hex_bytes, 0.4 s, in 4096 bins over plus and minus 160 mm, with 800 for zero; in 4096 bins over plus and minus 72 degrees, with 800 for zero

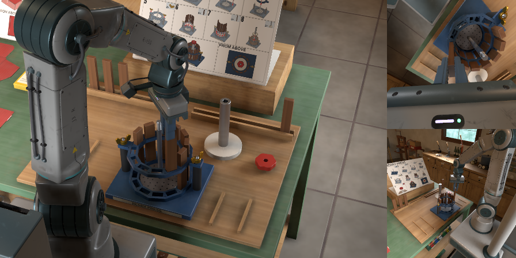R -51 935 1060, -1 100 1, -44 -1 90, 11. Base. Camera 1186, 0 66 75, 100 -1 0

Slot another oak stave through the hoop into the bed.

8017FDA18800800800FFF800800800
